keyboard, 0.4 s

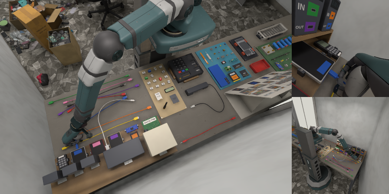R -352 864 71, 7 97 -25, -91 -5 -42, 0, tips 17 38 105, 19 52 107, 7 44 69. Base. Camera 1690, 3 93 38, 100 -3 0

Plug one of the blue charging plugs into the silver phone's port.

> d3 f1 s5 q1 thumb 0 1 0 index 0 -1 0 middle 0 0 -3 B 0 0 -0.1
